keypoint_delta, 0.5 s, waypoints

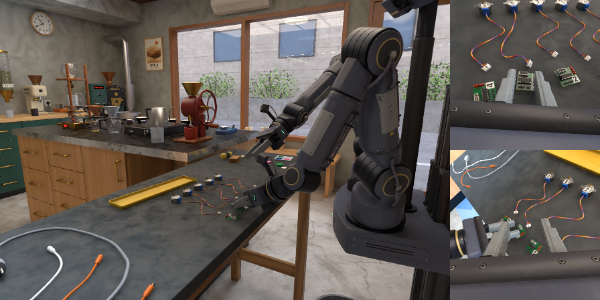R 87 203 879, -71 54 -46, -35 29 89, 46. L 49 325 776, -61 53 60, 70 0 71, 27. Camera 349, 0 21 98, 100 0 0

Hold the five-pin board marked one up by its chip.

R500500500 L499506501
